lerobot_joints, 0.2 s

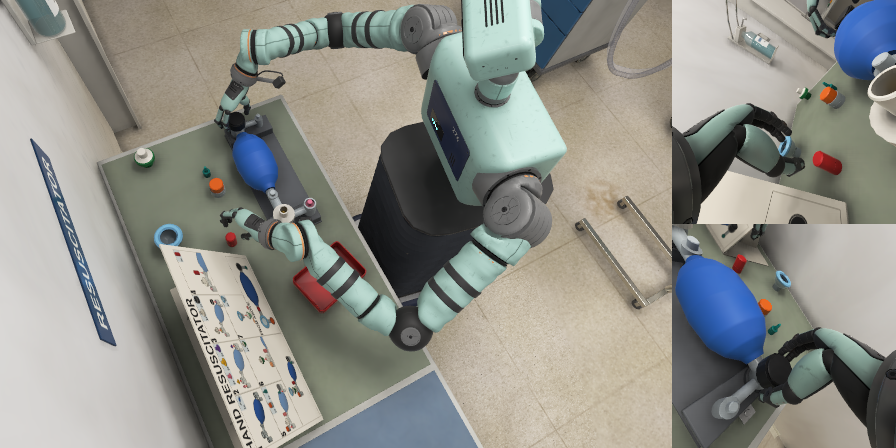R joints 32 47 -8 108 84 -98 33, 517 -277 91, -2 -1 -100, 89 46 -2, 53, tips 13 6 105, 20 72 106, 5 72 106. L joints 53 35 -44 99 50 -52 24, 584 21 99, 41 -17 -89, -56 73 -40, 35, tips 13 -16 105, 20 -63 105, 5 -63 105. Torso joints 236. Base. Camera 576 465 1156, -19 -34 -92, -95 30 8
{"right_j1.pos": 31.6, "right_j2.pos": 47.5, "right_j3.pos": -7.9, "right_j4.pos": 108.1, "right_j5.pos": 84.3, "right_j6.pos": -97.7, "right_j7.pos": 32.5, "right_grip.pos": 66, "right_thumb_x.pos": 13.1, "right_thumb_y.pos": 6.2, "right_thumb_z.pos": 104.5, "right_index_x.pos": 20.2, "right_index_y.pos": 72.3, "right_index_z.pos": 105.5, "right_middle_x.pos": 5.0, "right_middle_y.pos": 71.7, "right_middle_z.pos": 105.5, "left_j1.pos": 52.8, "left_j2.pos": 35.3, "left_j3.pos": -43.7, "left_j4.pos": 99.0, "left_j5.pos": 49.8, "left_j6.pos": -52.0, "left_j7.pos": 24.0, "left_grip.pos": 43, "left_thumb_x.pos": 12.8, "left_thumb_y.pos": -15.8, "left_thumb_z.pos": 104.6, "left_index_x.pos": 19.7, "left_index_y.pos": -62.8, "left_index_z.pos": 105.4, "left_middle_x.pos": 5.4, "left_middle_y.pos": -63.2, "left_middle_z.pos": 105.3, "t1.pos": 235.9, "forward.pos": 0.0, "left.pos": 0.0, "turn_left.pos": 0.0}

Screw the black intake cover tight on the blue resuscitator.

{"right_j1.pos": 35.5, "right_j2.pos": 47.8, "right_j3.pos": -7.2, "right_j4.pos": 97.6, "right_j5.pos": 103.8, "right_j6.pos": -100.5, "right_j7.pos": 2.1, "right_grip.pos": 66, "right_thumb_x.pos": 13.2, "right_thumb_y.pos": 6.1, "right_thumb_z.pos": 104.5, "right_index_x.pos": 19.6, "right_index_y.pos": 72.1, "right_index_z.pos": 105.6, "right_middle_x.pos": 5.6, "right_middle_y.pos": 71.8, "right_middle_z.pos": 105.5, "left_j1.pos": 52.9, "left_j2.pos": 35.4, "left_j3.pos": -43.7, "left_j4.pos": 99.1, "left_j5.pos": 49.8, "left_j6.pos": -52.2, "left_j7.pos": 24.1, "left_grip.pos": 43, "left_thumb_x.pos": 12.8, "left_thumb_y.pos": -15.6, "left_thumb_z.pos": 104.6, "left_index_x.pos": 20.2, "left_index_y.pos": -63.0, "left_index_z.pos": 105.5, "left_middle_x.pos": 5.4, "left_middle_y.pos": -62.7, "left_middle_z.pos": 105.3, "t1.pos": 235.2, "forward.pos": 0.0, "left.pos": 0.0, "turn_left.pos": 0.0}
